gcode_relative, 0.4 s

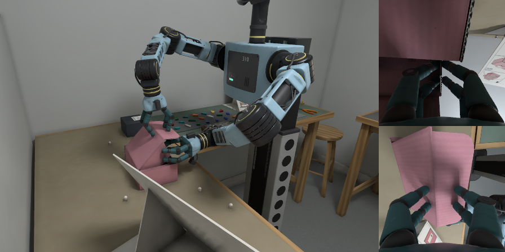R 473 5 176, -14 0 -99, -99 -1 14, 44, tips 19 -30 131, 19 30 131, -19 30 131, -19 -30 131. L 482 89 114, 99 8 -9, -9 99 -8, 0, tips 19 6 131, 19 -9 131, -19 -9 131, -19 7 130. Base. Camera 736 806 521, -41 -84 -37, -90 43 1

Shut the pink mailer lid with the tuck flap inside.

T1 G91 G1 X0.0 Y0.3 Z0.0
T2 G91 G1 X-10.8 Y2.7 Z3.6 A2.0 B0.7 C-1.5 S27.9
T2 M100 (thumb) -0.1 19.2 -0.4
T2 M100 (index) 0.0 -10.0 0.2
T2 M100 (middle) 0.0 -13.2 0.5
T2 M100 (ring) 0.0 11.9 1.2
